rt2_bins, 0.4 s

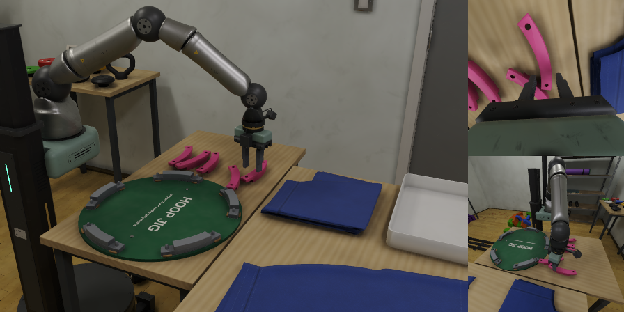R 202 -613 44, 0 0 -100, -23 -97 0, 39. Camera -1066 -1135 685, 83 38 -41, 42 -91 0

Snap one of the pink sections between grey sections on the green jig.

0 127 128 106 128 128 128 163
